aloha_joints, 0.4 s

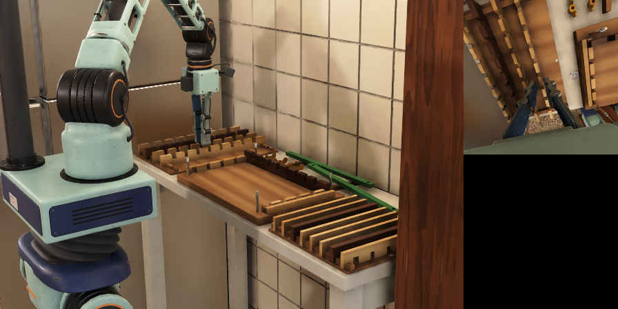R joints -43 44 -4 84 4 52 38, 467 367 64, 0 0 -100, -1 -100 0, 20. Torso joints 425. Base. Camera -465 -1295 590, 50 81 -29, 85 -53 -3
[-0.745, 0.760, -0.070, 1.471, 0.062, 0.910, 0.662, 0.15, 0.425, 0.000, 0.000, 0.000]

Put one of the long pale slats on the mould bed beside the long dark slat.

[-0.745, 0.762, -0.068, 1.469, 0.060, 0.910, 0.657, 0.15, 0.425, 0.000, 0.000, 0.000]
